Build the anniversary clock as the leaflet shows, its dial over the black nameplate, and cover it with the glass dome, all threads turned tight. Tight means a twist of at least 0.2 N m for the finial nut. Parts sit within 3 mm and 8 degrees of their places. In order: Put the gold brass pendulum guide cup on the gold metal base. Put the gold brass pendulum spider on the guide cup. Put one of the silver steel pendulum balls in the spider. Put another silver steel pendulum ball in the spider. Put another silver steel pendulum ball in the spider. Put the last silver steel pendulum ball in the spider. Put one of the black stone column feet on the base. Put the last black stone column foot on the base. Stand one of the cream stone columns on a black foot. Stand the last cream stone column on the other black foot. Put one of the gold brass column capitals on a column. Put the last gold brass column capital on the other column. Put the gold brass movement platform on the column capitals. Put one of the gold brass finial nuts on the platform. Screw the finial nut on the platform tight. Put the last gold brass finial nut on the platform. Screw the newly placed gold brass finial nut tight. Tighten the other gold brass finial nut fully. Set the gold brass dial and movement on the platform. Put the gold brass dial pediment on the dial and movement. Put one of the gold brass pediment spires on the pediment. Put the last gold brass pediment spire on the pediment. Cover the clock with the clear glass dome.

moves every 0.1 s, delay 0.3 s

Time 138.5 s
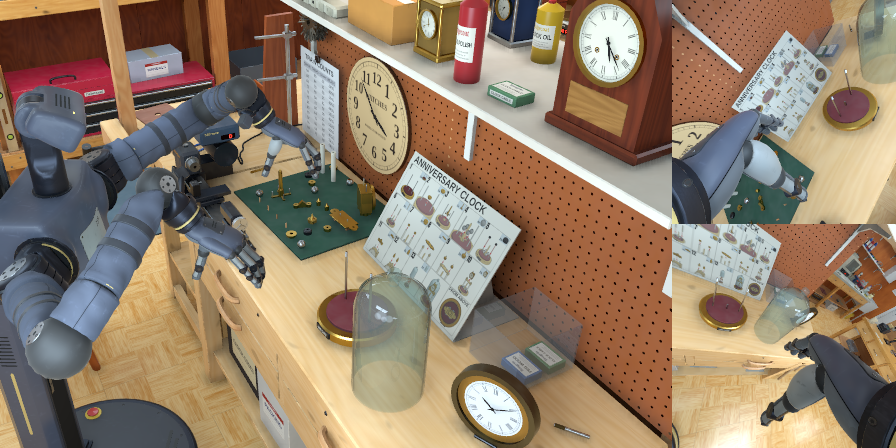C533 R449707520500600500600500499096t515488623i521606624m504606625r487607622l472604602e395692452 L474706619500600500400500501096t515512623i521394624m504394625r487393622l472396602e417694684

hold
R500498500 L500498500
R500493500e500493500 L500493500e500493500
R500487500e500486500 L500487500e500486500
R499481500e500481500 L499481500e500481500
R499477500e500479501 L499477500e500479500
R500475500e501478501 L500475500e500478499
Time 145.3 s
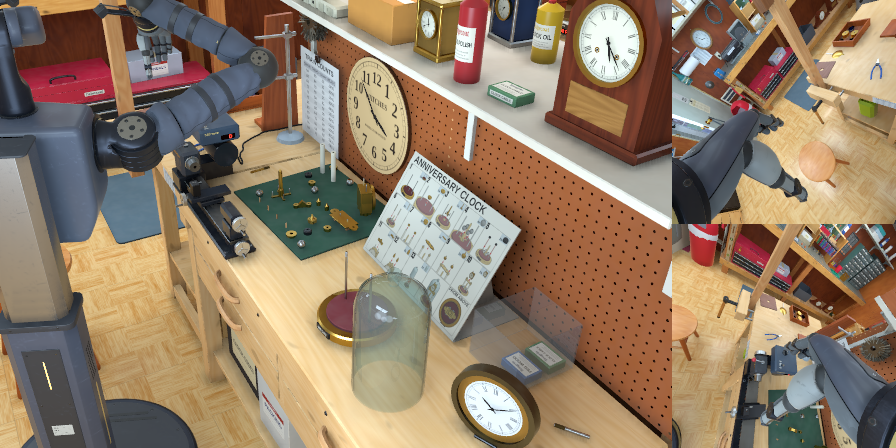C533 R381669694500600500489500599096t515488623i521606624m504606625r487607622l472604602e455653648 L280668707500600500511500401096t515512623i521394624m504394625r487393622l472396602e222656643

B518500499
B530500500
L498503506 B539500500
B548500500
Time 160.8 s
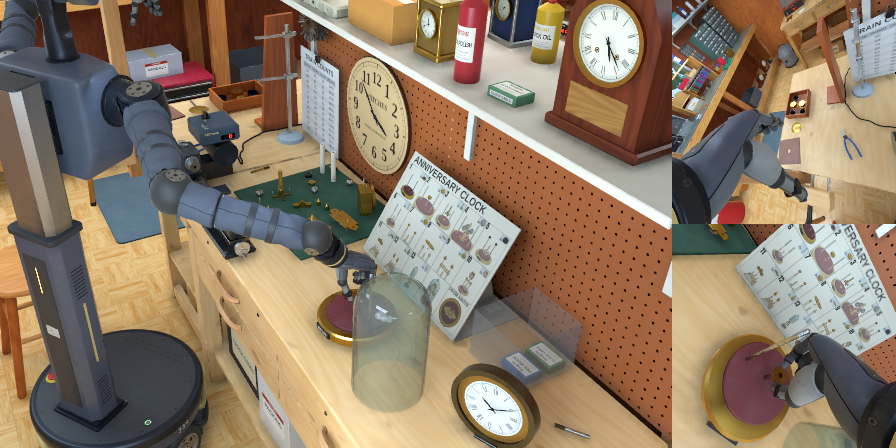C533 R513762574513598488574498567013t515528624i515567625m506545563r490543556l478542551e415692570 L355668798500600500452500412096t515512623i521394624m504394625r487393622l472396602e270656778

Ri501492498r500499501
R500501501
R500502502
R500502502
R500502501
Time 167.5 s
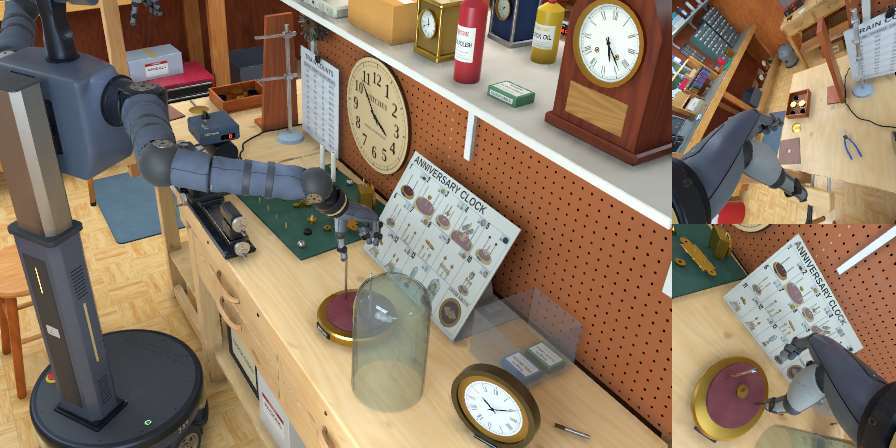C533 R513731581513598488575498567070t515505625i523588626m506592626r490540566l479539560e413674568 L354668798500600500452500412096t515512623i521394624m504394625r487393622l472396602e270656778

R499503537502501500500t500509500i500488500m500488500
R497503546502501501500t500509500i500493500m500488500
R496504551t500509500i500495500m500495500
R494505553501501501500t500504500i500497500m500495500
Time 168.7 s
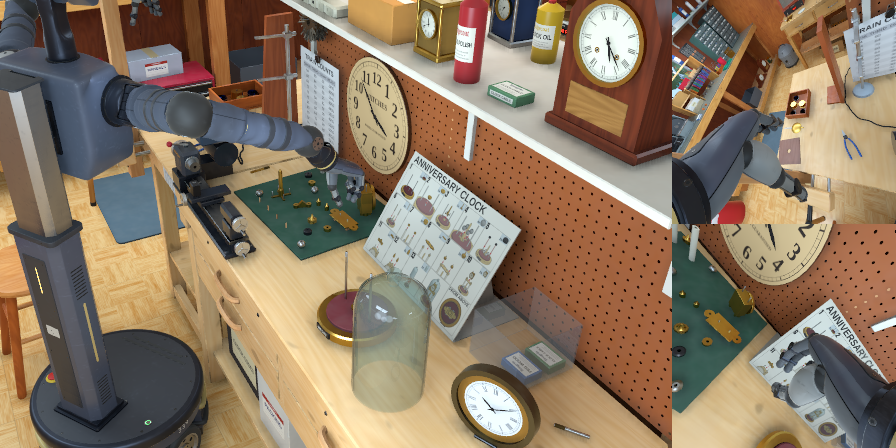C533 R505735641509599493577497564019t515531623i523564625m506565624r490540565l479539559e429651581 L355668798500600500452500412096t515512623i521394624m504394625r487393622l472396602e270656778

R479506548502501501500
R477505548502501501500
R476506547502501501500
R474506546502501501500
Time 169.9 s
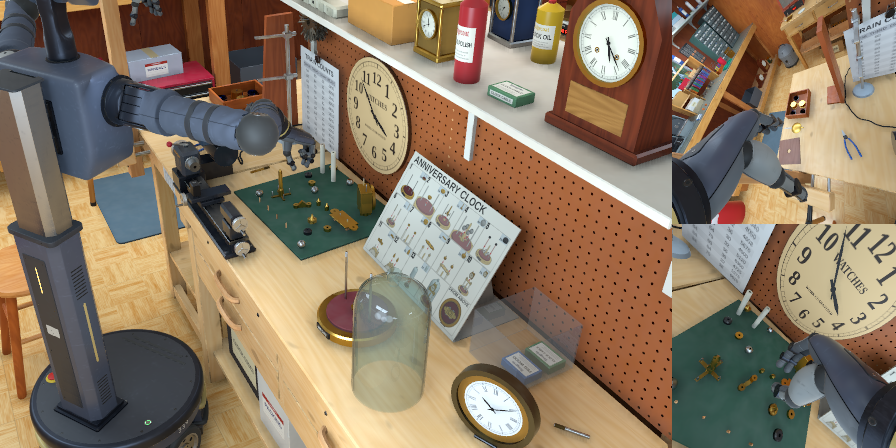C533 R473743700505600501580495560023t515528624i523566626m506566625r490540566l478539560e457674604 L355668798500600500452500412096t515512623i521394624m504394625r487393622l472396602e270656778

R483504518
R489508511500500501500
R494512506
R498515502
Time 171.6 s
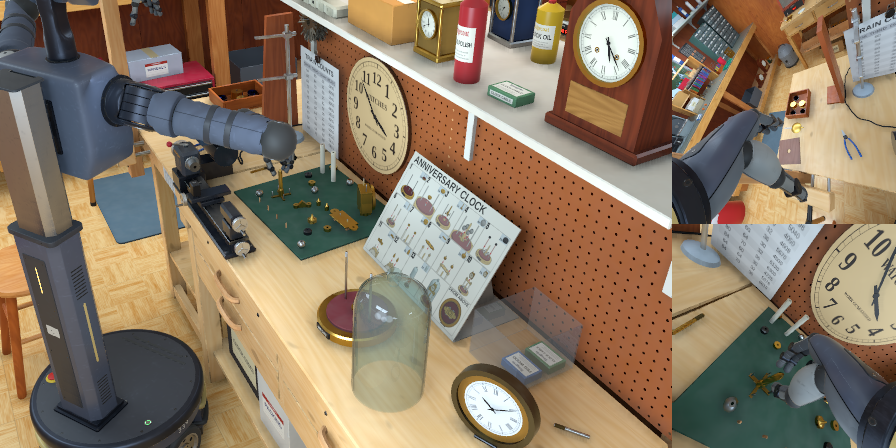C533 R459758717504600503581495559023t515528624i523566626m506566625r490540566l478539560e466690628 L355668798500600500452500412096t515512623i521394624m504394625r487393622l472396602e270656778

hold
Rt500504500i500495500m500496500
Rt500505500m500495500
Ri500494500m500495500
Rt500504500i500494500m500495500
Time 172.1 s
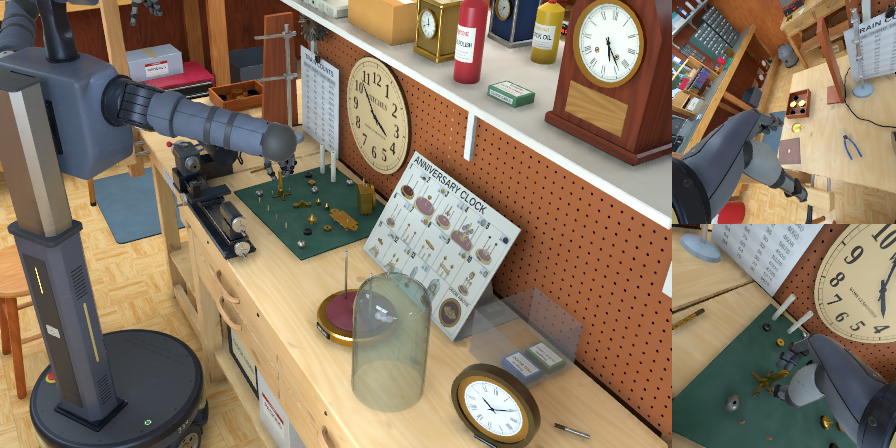C533 R459761717504600503581495559023t515528624i523566626m506566625r490540566l478539560e466691628 L355668798500600500452500412096t515512623i521394624m504394625r487393622l472396602e270656778

Rt500504500i500494500m500495500
Rt500504500i500494500m500495500
Rt500504500i500497500m500495500
Rt499500500i500499499m500495500
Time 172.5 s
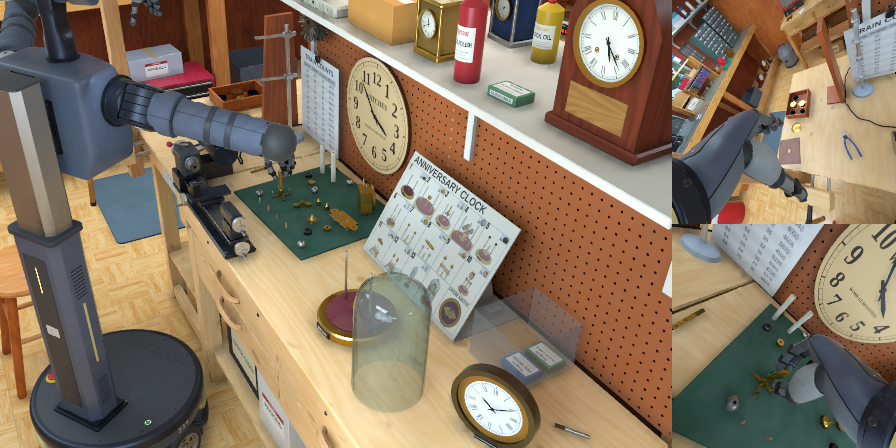C533 R459761717504600503581495559012t515533624i523559626m506560625r490540566l478539560e466691628 L355668798500600500452500412096t515512623i521394624m504394625r487393622l472396602e270656778

Rt500502499i500496499m500499499
Rt500507498i499494498m500497498r500500498l500500498
Rt501510497r500500497l501500497
R500498500t501510497m500496498
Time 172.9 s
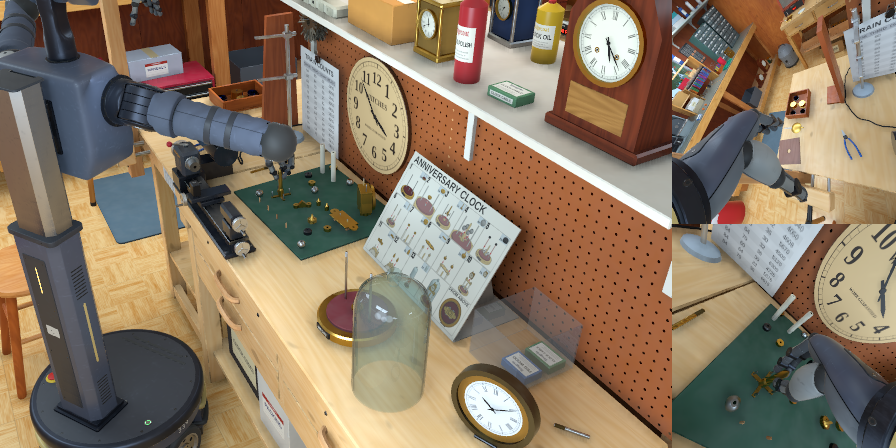C533 R459761717504600503581495559005t515535625i524556626m506555626r490540566l478539560e466691628 L355668798500600500452500412096t515512623i521394624m504394625r487393622l472396602e270656778

R500494500i499495498r500500497l501501497
R500489501r500500497
R500486501l501500498
R500485500t501510497r500500497l500500498
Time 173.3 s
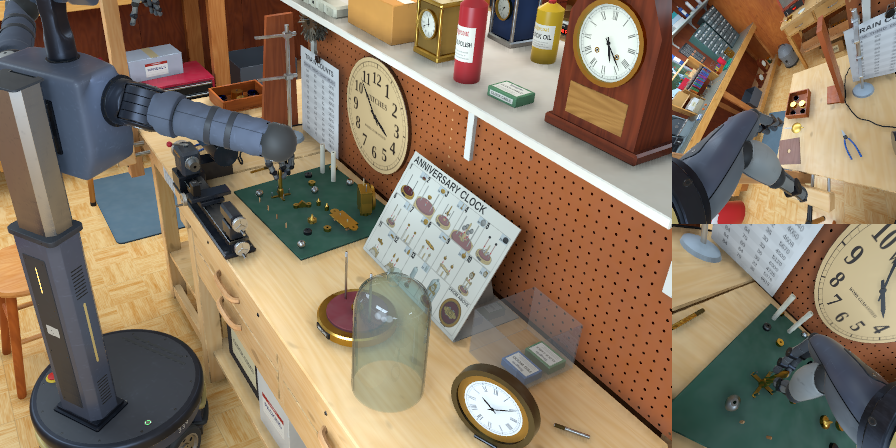C533 R459761717504600503581495559004t515536624i524554626m506555625r490540564l479539557e466691628 L355668798500600500452500412096t515512623i521394624m504394625r487393622l472396602e270656778

R500486499i498494498m499495497l500500498
R499492499t502512496m499494497r500501497l500500498
Rl500501498
Rm500495498r500501498
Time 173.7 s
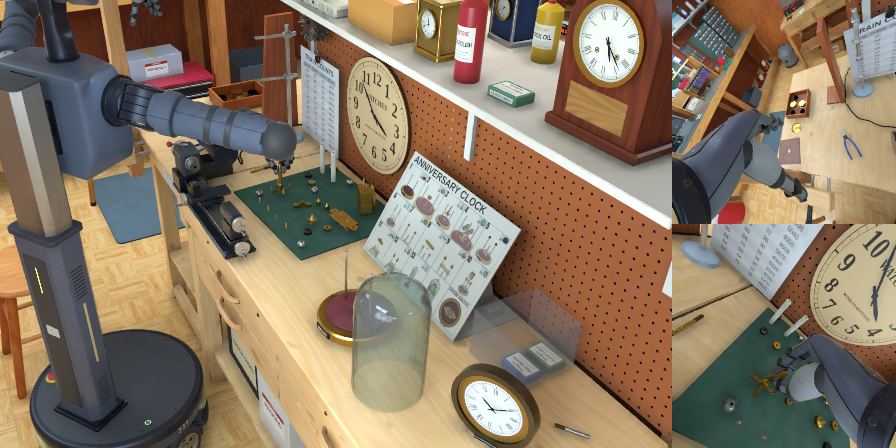C533 R459756717504600503581495559003t515536624i524554625m507555625r490540561l479540555e466690627 L355668798500600500452500412096t515512623i521394624m504394625r487393622l472396602e270656778

Ri498493498
R500498500r499501499l500501499
R500493500
R501487500
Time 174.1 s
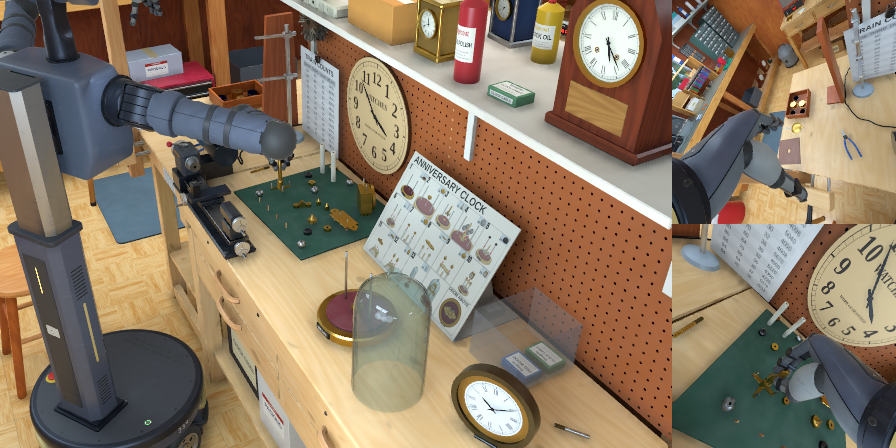C533 R459754717504600503581495559002t515537624i524554626m506555625r490541558l479541552e466689627 L355668798500600500452500412096t515512623i521394624m504394625r487393622l472396602e270656778

R502485498500501500500t501512496r500501499
R503485495500503500500
R506489490500505500500
R510492485500507500500
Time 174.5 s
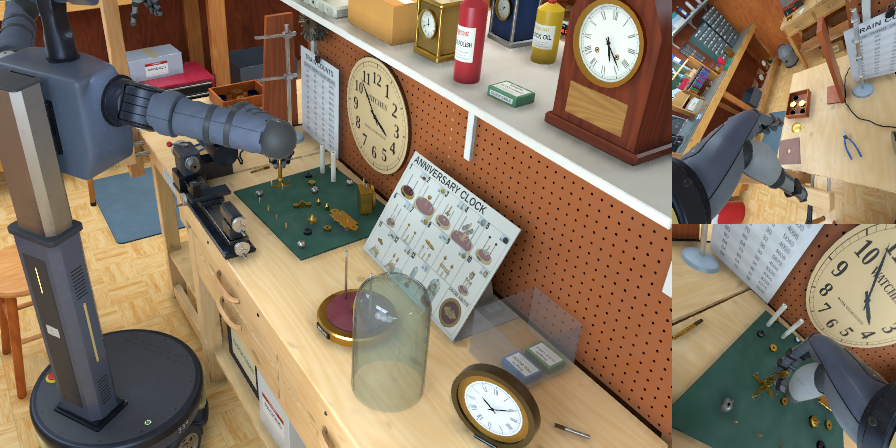C533 R459751717504600503581495559002t516537624i524554626m506555625r490542557l478542551e466688626 L355668798500600500452500412096t515512623i521394624m504394625r487393622l472396602e270656778

R516492476500511500500
R522490467500515500500
R524489463500517500500
R525488461500518500500
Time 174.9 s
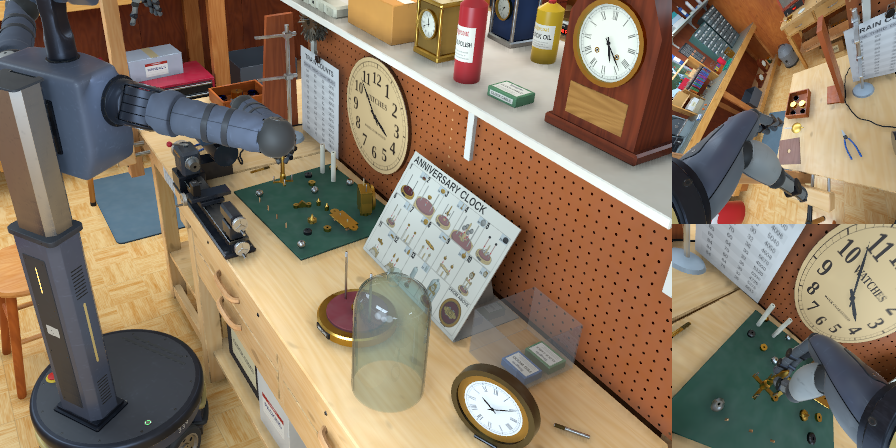C533 R462746713504600503585495553002t515537624i524554626m506555625r490542556l478542551e465685622 L355668798500600500452500412096t515512623i521394624m504394625r487393622l472396602e270656778

R524488461500519500500
R523488461500519500500
R523488461500518499500
R522488460500518499500e484489477
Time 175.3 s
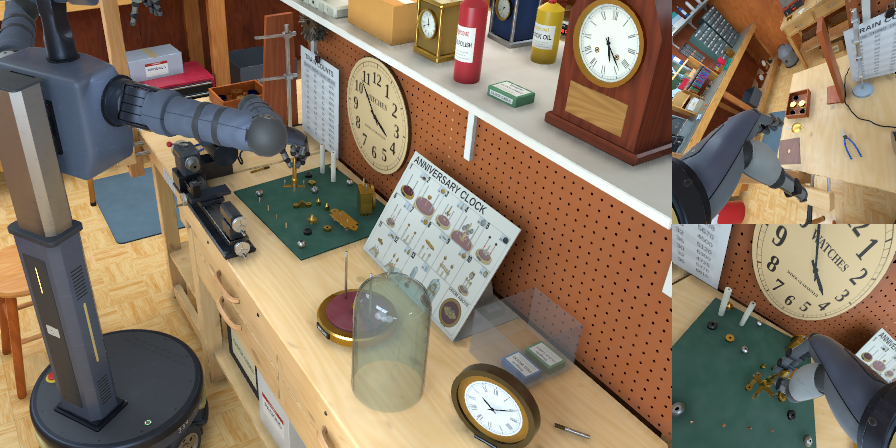C533 R472742697505600502595495530002t515537624i524554626m506555625r490542556l478542551e461678610 L355668798500600500452500412096t515512623i521394624m504394625r487393622l472396602e270656778

R521488459499518500500e484491479
R521489459499518500500e484491480
R520489460500519500500
R519489459500519500500
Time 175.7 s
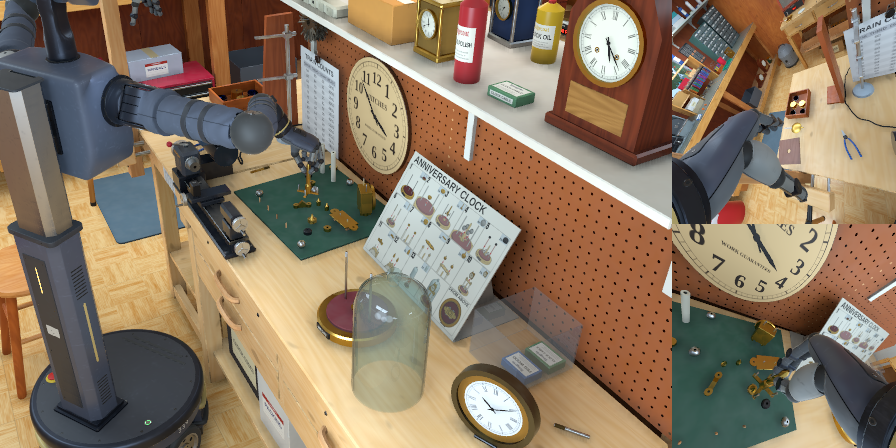C533 R483737679506600501600494502002t515537624i524554626m506555625r490542556l478542551e454671599 L355668798500600500452500412096t515512623i521394624m504394625r487393622l472396602e270656778

R518489459500518500500
R517489458500518500500
R516489458499518500500
R516489458499518500500
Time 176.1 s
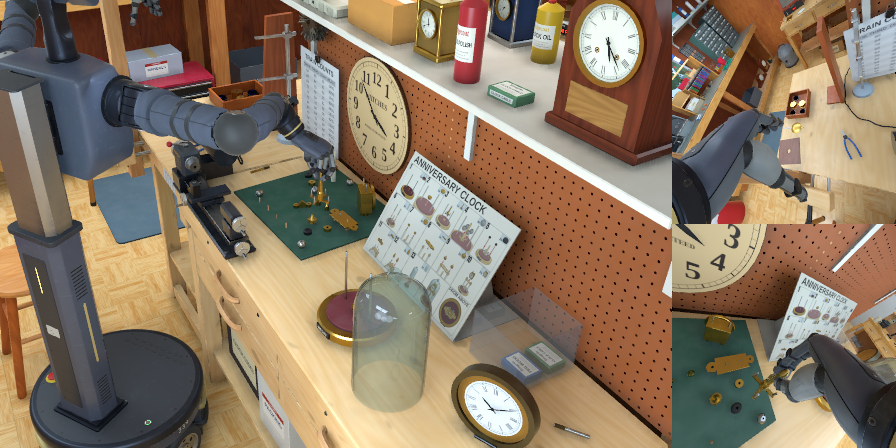C533 R492732661505600499596495473002t515537624i524554626m506555625r490542556l478542551e447667591 L355668798500600500452500412096t515512623i521394624m504394625r487393622l472396602e270656778

R515489458500518500500
R514489458500518499500e488498490
R513489457500519499500
R513490456500519500500
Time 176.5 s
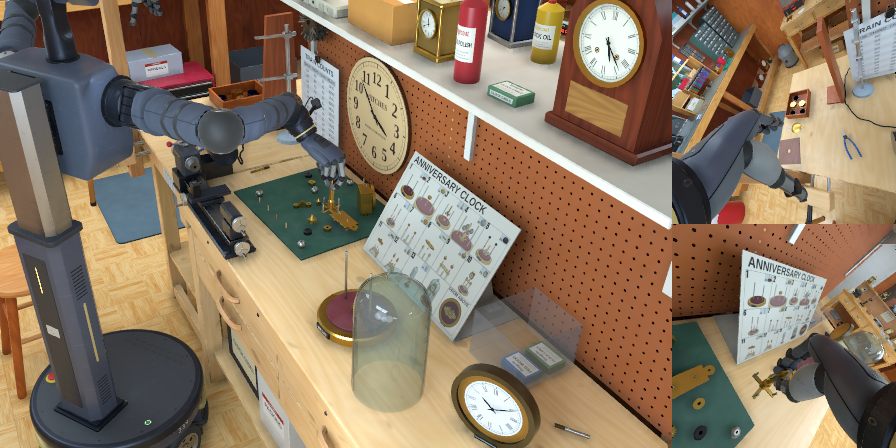C533 R499727642504600498585495448002t515537624i524554626m506555625r490542556l478542551e440664585 L355668798500600500452500412096t515512623i521394624m504394625r487393622l472396602e270656778

R512490456499518500500
R511490456499518500500
R510490456500518500500
R509490455500518500500
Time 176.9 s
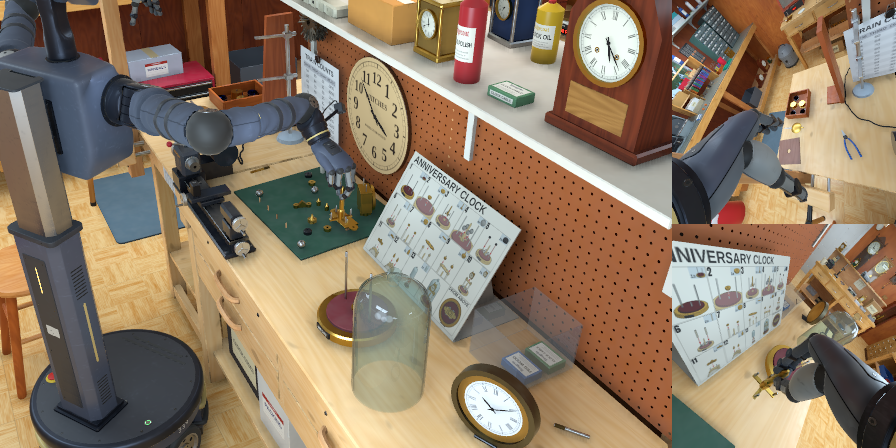C533 R505723623504600497567495426002t515537624i524554626m506555625r490542556l478542551e435662581 L355668798500600500452500412096t515512623i521394624m504394625r487393622l472396602e270655778

R508490455500518500500
R507490456499518499500
R505492463499515499500
R503494471499512500500e499503499
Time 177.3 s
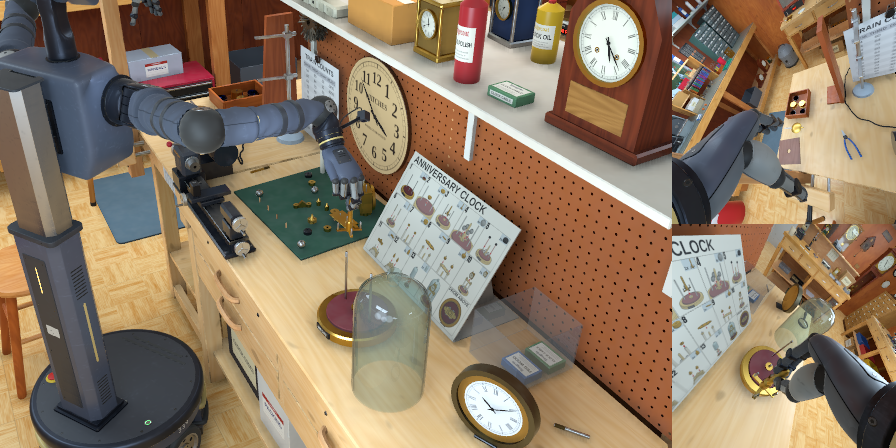C533 R510719603503600496544496410002t515537624i524554626m506555625r490542556l478542551e432661580 L355668798500600500452500412096t515512623i521394624m504394625r487393622l472396602e270656778

R502496478499509500500
R502500482500507500500
R502512481500507500500
R502526479500508500500
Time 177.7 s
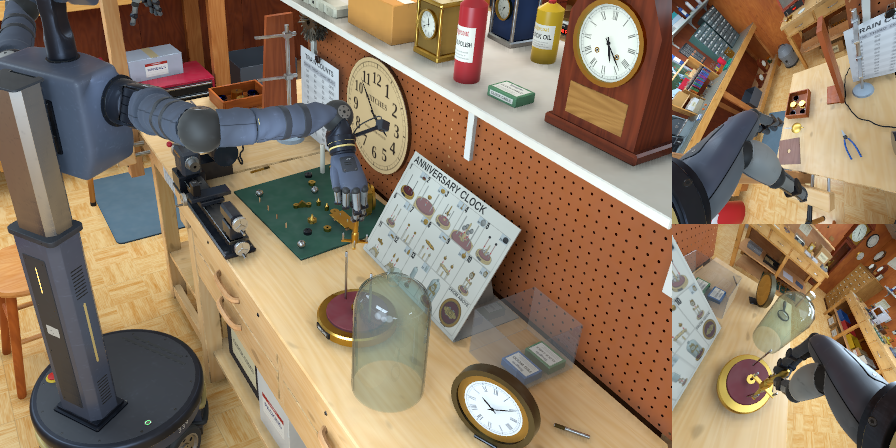C533 R512715586502600495522495403002t515537624i524554626m506555625r490542556l478542551e432661580 L355668798500600500452500412096t515512623i521394624m504394625r487393622l472396602e270656778

R502540484500507500500
R501548491499504499500
R500546496
R500538499
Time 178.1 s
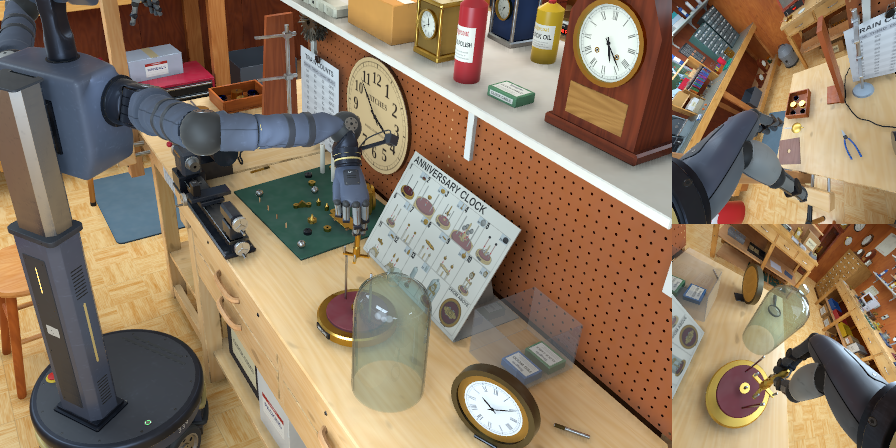C533 R513721578501600495510495401002t515537624i524554626m506555625r490542556l478542551e433663580 L355668798500600500452500412096t515512623i521394624m504394625r487393622l472396602e270656778

R499528501
R499519500
R500509500
R500502500t501511497i498492497r500501500
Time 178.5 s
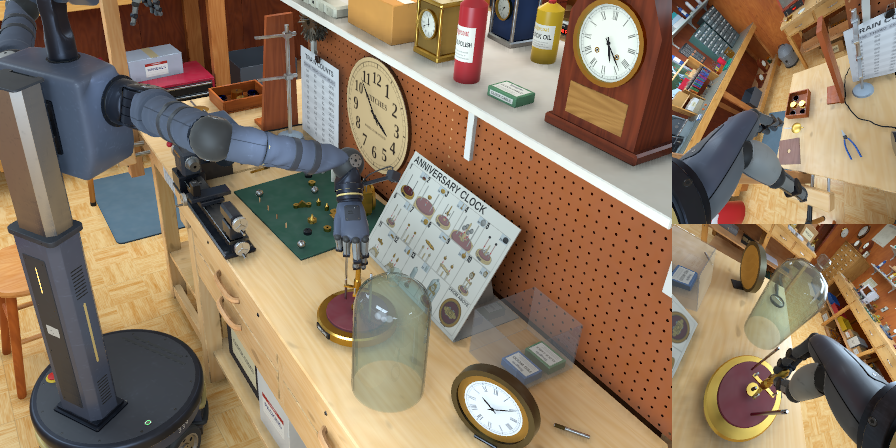C533 R514741575502600495507494400002t515537624i524554626m506555625r490542556l478542551e437667582 L355668798500600500452500412096t515512623i521394624m504394625r487393622l472396602e270656778

hold
hold
hold
hold
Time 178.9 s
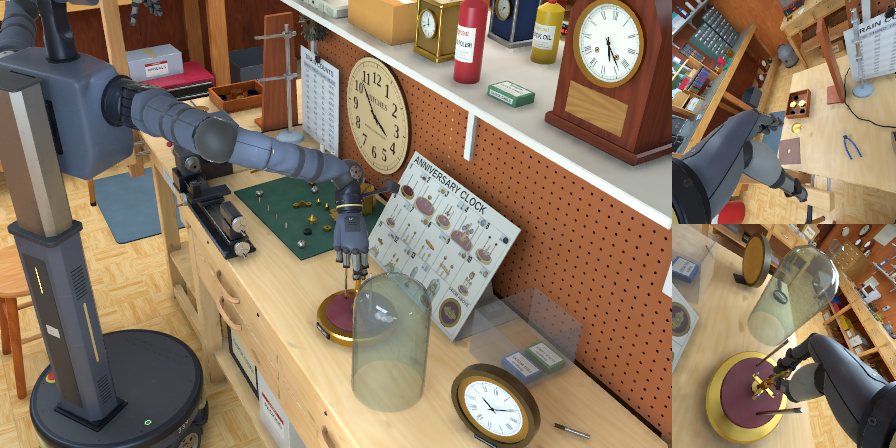C533 R514747575502600494507494400002t515537624i524554626m506555625r490543556l478542551e439668583 L355668798500600500452500412096t515512623i521394624m504394625r487393622l472396602e270656778

R499499500
hold
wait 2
R500500500501500500500
R500501500501500499500
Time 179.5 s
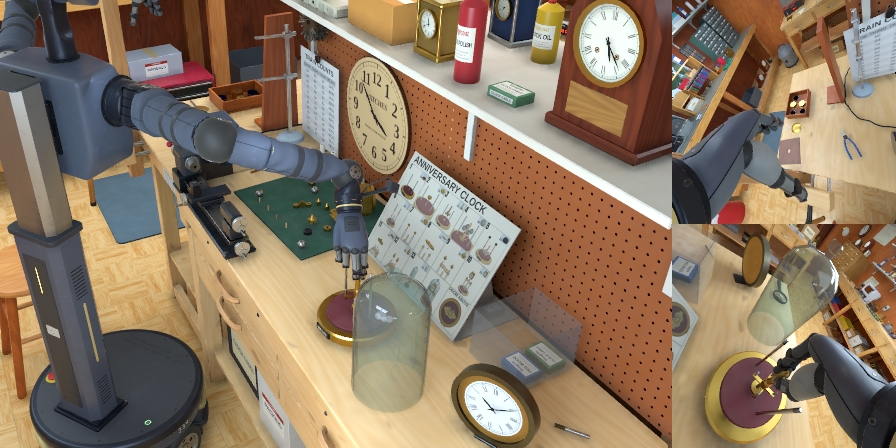C533 R513746575502600494507494400002t515537624i524554626m506555625r490543556l478542551e439668583 L355668798500600500452500412096t515512623i521394624m504394625r487393622l472396602e270656778

R500502499
R500502499
R500502500
R500503501
R500503500
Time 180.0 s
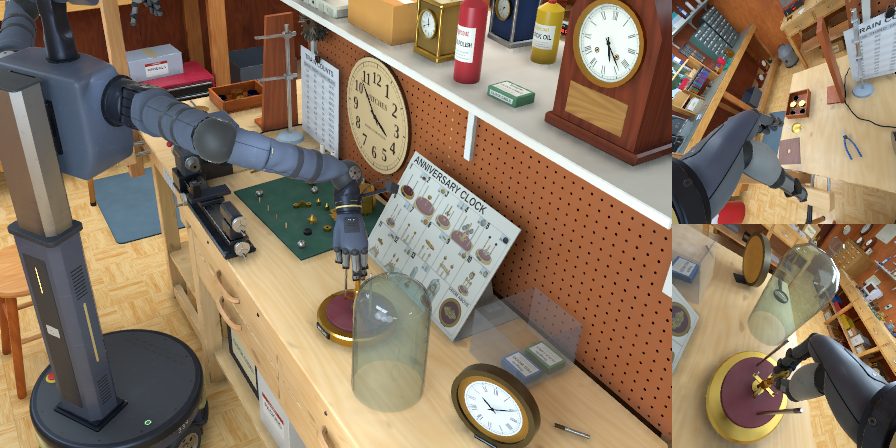C533 R513747575503600495507495400002t515537624i524554626m506555625r490543556l478542551e438668583 L355668798500600500452500412096t515512623i521394624m504394625r487393622l472396602e270656778

R500502500
R499501500
hold
hold
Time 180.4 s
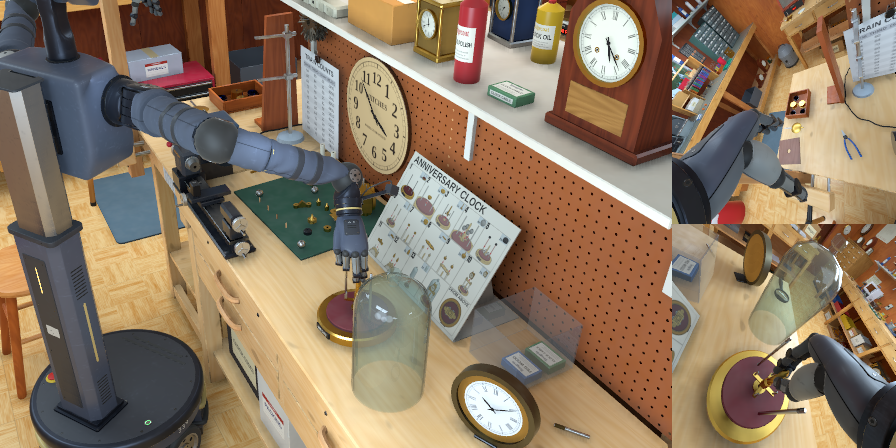C533 R514749575503600495507495400002t515537624i524553626m506555625r490543556l478542551e439668583 L355668798500600500452500412096t515512623i521394624m504394625r487393622l472396602e270656778

hold
R500502500
R500506500
R500507500
R500506500
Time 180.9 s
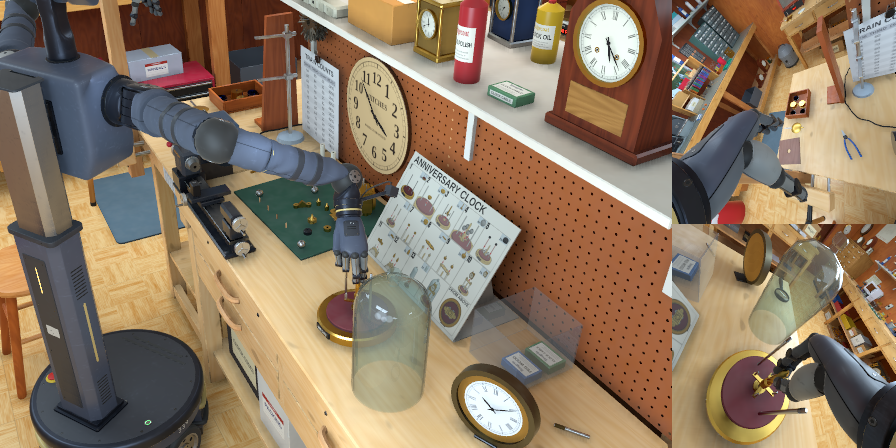C533 R513749575503600495507495400002t515537624i524553626m506555625r490543556l478542551e439668583 L355668798500600500452500412096t515512623i521394624m504394625r487393622l472396602e270656778

R500503501
hold
R499500500
hold
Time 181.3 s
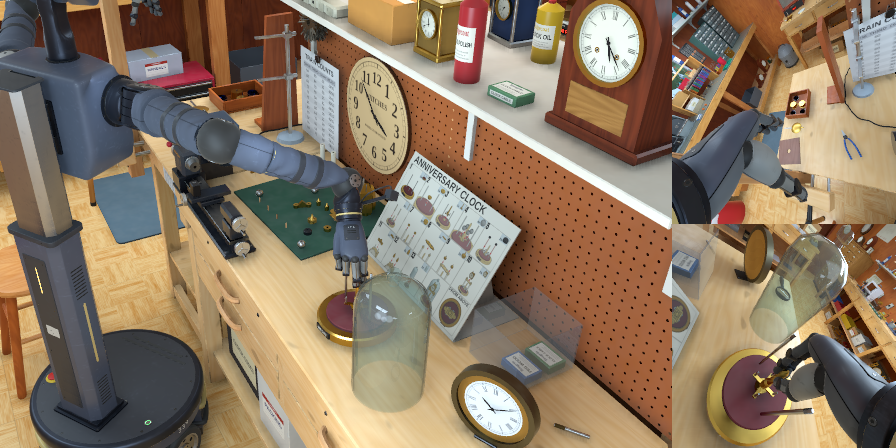C533 R514752575503600495507495400002t515537624i524553626m506555625r490543556l478542551e440669584 L355668798500600500452500412096t515512623i521394624m504394625r487393622l472396602e270656778

Rt500509497i499495498m500496498
Rt500503499i500498499m500499499
Rt500499500i500501500m500501500
Rt500498500i500502500m500502500
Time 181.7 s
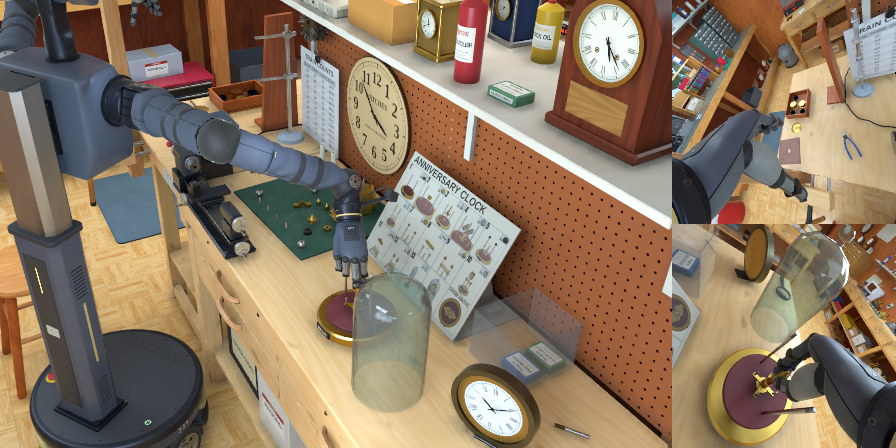C533 R513752575503600495507495400002t515537624i524553626m506555625r490543556l478542551e440669584 L355668798500600500452500412096t515512623i521394624m504394625r487393622l472396602e270656778

Rt500497500i500503500m500503500
Rt500496500i500504500m500504500
Rt500494500i499510500m500508500r500498503l500499501
Rt500497500i499508500m500506500r500497504l501498505
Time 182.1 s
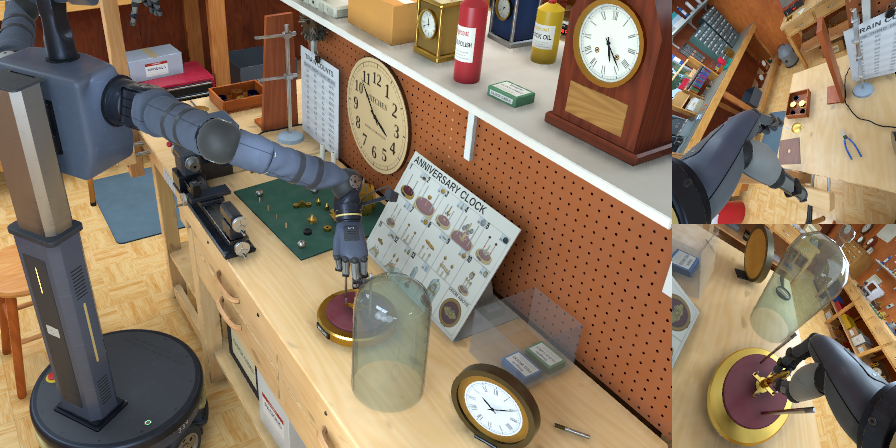C533 R513752575503600495507495400006t515534625i524555626m506557625r490543556l478542551e440669584 L355668798500600500452500412096t515512623i521394624m504394625r487393622l472396602e270656778

Ri500505500r500498507l500499504
Rl500499503
Rr500500504l500500502
hold
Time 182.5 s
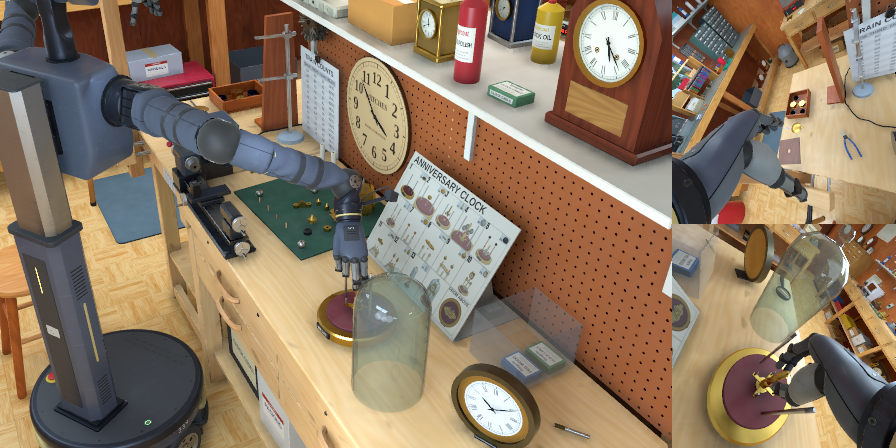C533 R513752575503600495507495400019t515530624i523564626m506564625r490541559l479540554e440669584 L355668798500600500452500412096t515512623i521394624m504394625r487393622l472396602e270656778

Rr500500502l500500502
Rr500500502
R500498500l500500502
R500492500
R500483500
R500473500
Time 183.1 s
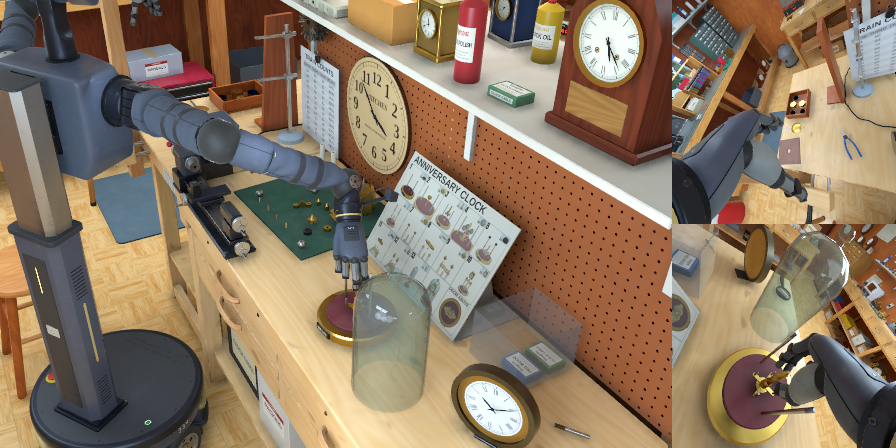C533 R513752575503600495507495400019t515530624i524564626m506564625r490540565l478540557e440669584 L355668798500600500452500412096t515512623i521394624m504394625r487393622l472396602e270656778

R499467500e489496492
R499470500l501499501e490497493
R500477500e493496496
R501487500e497496499
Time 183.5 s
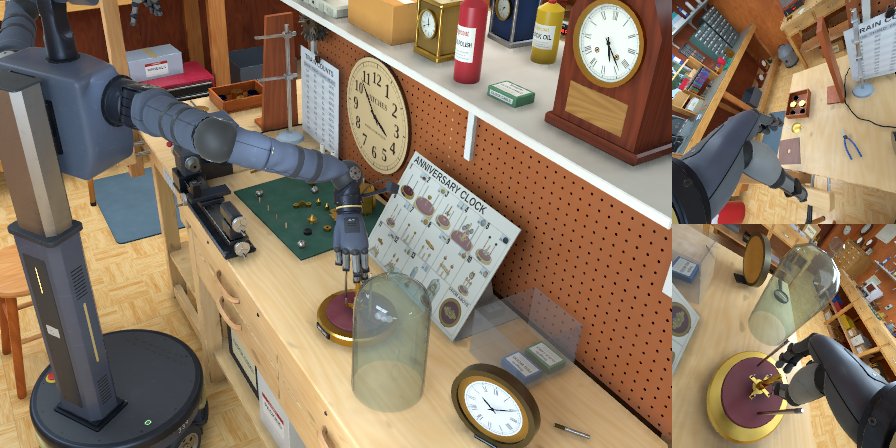C533 R513743575503600495507495400019t515530624i524564626m506564625r490540566l478540559e437667582 L355668798500600500452500412096t515512623i521394624m504394625r487393622l472396602e270656778

hold
hold
hold
hold
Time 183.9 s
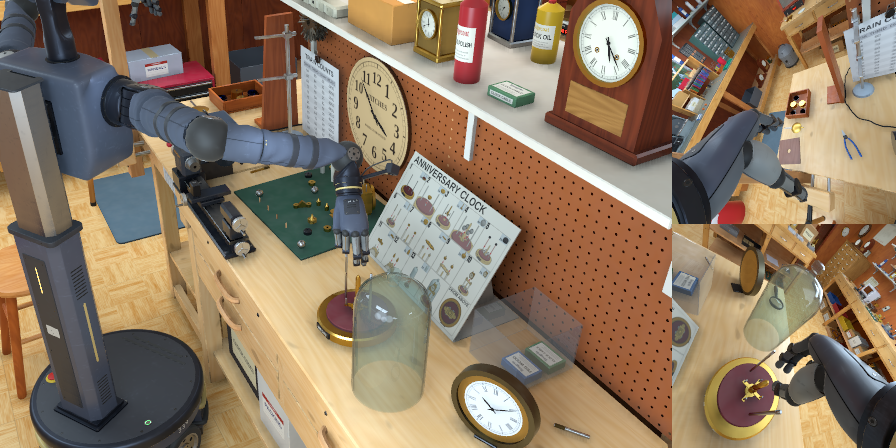C533 R513735575503600495507495400019t515530624i524564626m506564625r490540566l479539560e435666581 L355668798500600500452500412096t515512623i521394624m504394625r487393622l472396602e270656778

hold
hold
hold
R500501500
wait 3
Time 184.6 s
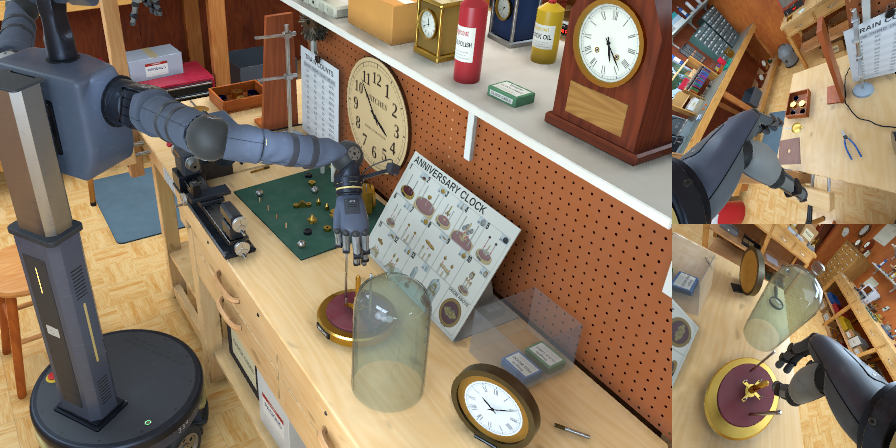C533 R514735575503600495507495400019t515530624i524564626m506564625r490540566l479539560e435666581 L355668798500600500452500412096t515512623i521394624m504394625r487393622l472396602e270656778

Rt500499500i500502500m500499500
Rt500490502i499512502m499492494
Rt500475502i498527502m499481477
Rt500467500i495533499m500480461
Rt500468497i492529496m501489459
Rt500479496i494517496m501497475
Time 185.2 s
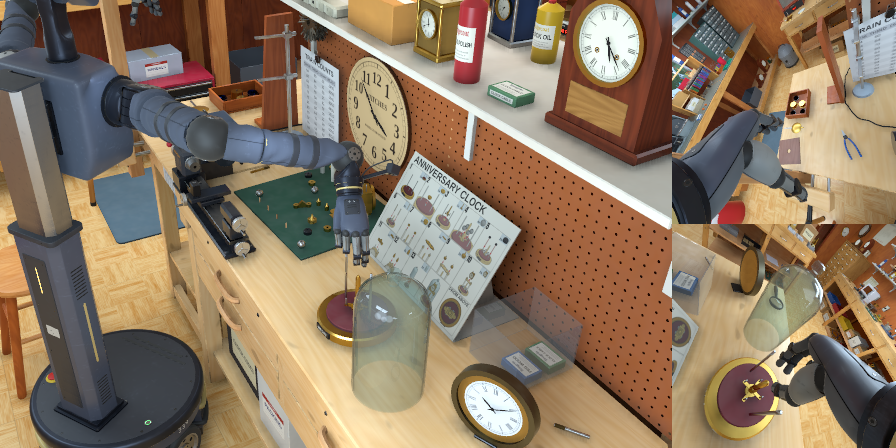C533 R514735575503600495507495400025t515525626i524571627m506559622r490540566l479539560e435666581 L355668798500600500452500412096t515512623i521394624m504394625r487393622l472396602e270656778

Ri496508497m500499490
Rm500500495
hold
hold
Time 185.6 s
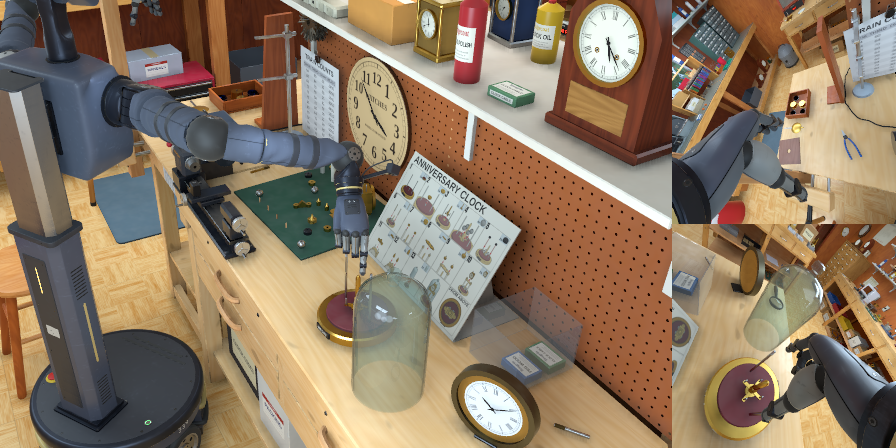C533 R514735575503600495507495400069t515490624i516605624m506543578r490540566l479539560e435666581 L355668798500600500452500412096t515512623i521394624m504394625r487393622l472396602e270656778

hold
Ri500504499
hold
hold
hold
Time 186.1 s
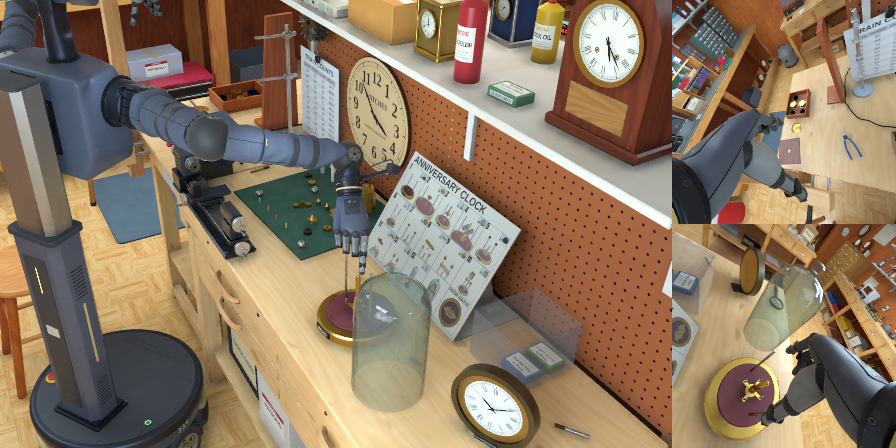C533 R514735575503600495507495400070t515488623i515602625m506543574r490540566l479539560e435666581 L355668798500600500452500412096t515512623i521394624m504394625r487393622l472396602e270656778

hold
R500491500t500503501i500497501
R500484500
R499481500
R499481501500499500500t500508501i499493501
